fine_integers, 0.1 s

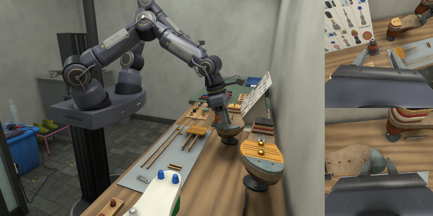R 653 -80 948, 34 0 -94, 1 -100 0, 42. L 476 285 1067, 63 -23 -74, -34 -94 0, 70. Base. Camera 728 -789 1249, -41 85 -33, 90 43 -2
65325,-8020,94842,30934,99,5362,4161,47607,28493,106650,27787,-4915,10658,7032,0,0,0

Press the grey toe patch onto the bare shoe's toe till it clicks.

65367,-8001,95150,30975,35,5393,2983,47534,28483,106686,27794,-4920,10669,7032,-27,-13,-2
